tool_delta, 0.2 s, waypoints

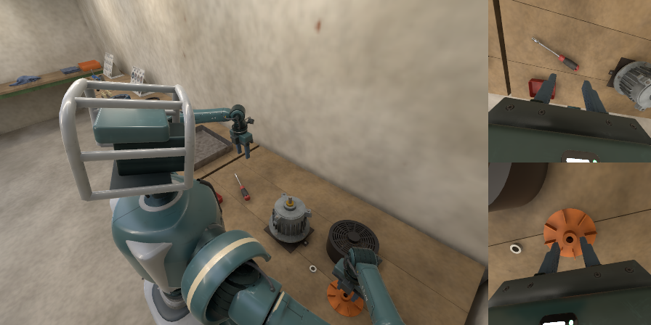R 266 821 317, 0 100 1, 64 1 -77, 39. L -61 612 861, 2 100 0, 64 -1 -77, 50. Base. Camera 869, -6 61 79, 100 10 0

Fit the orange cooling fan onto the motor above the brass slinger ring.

R500500519500499500500 L500500501 B500500500
